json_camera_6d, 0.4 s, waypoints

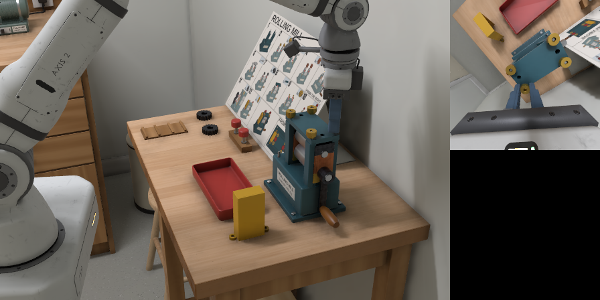R 211 -52 1076, 3 87 49, 20 -49 85, 18. Base. Camera 1551, -3 -87 -49
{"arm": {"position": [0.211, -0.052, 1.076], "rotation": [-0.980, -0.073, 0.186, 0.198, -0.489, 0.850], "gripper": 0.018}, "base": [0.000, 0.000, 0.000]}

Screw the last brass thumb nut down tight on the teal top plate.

{"arm": {"position": [0.211, -0.050, 1.077], "rotation": [-0.980, -0.073, 0.186, 0.198, -0.489, 0.850], "gripper": 0.000}, "base": [0.000, 0.000, 0.000]}
